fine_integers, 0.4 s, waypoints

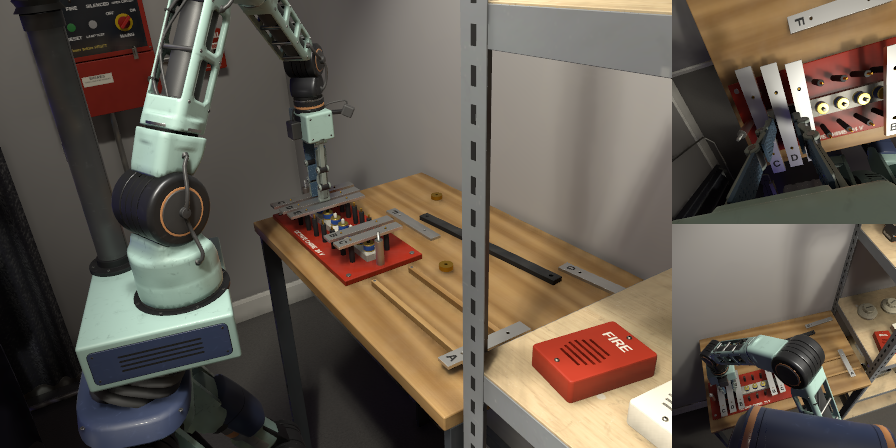R 332 347 81, 0 0 -100, 21 -98 0, 31. Base. Camera 109 -840 577, 19 88 -44, 96 -25 -10
33212,34691,8076,31236,3340,-47,3130,0,0,0

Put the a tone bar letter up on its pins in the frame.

33303,34214,9686,31233,3341,-53,3130,1,1,0
